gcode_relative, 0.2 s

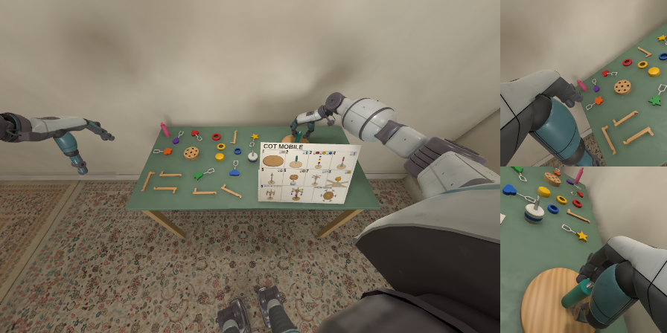R 723 -545 98, 0 0 -100, 70 71 0, 33, tips 21 31 153, 34 86 155, 9 85 154. L 660 332 358, 1 0 -100, -92 39 0, 119, tips 22 14 152, 30 -130 154, 6 -130 154. Base. Head -20 54. Camera 145 -25 776, 55 -20 -81, -34 -94 0

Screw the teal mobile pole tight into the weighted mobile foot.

T1 G91 G1 X2.4 Y0.1 Z-0.8 A0.0 B-0.4 C18.9 S26.1
T1 M100 (thumb) -0.1 3.9 1.0
T1 M100 (index) 0.1 -7.2 0.0
T1 M100 (middle) 0.0 -4.2 0.9
